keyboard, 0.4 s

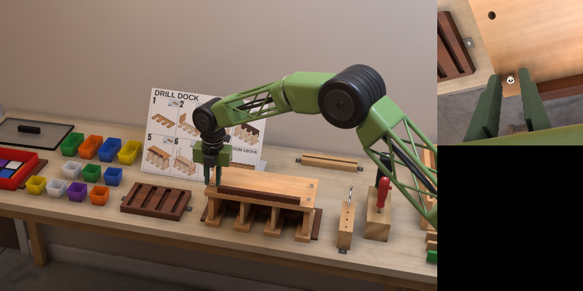R -13 1084 1522, 0 100 0, 97 0 -25, 24. Base. Camera 1224, 0 53 85, 100 -1 0

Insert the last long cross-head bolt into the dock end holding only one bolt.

> d36 r42 s1
